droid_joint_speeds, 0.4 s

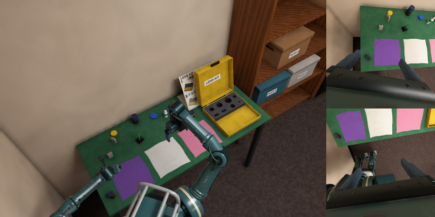R joints 2 144 24 78 -36 115 -167, 322 -356 559, 0 0 -100, 0 -100 0, 110. L joints 127 25 -102 107 92 -69 66, 476 19 353, 53 -17 -83, -30 -95 0, 110. Torso joints 435. Base. Camera -354 116 1764, 55 -33 -77, -58 -81 -7

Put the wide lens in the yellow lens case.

[0.00, 0.00, 0.00, 0.00, 0.00, 0.00, 0.00, 0.00, -0.05, 0.07, -0.06, 0.14, -0.24, 0.13, 0.07, 0.00, 0.000, 0.000, 0.000, 0.000]
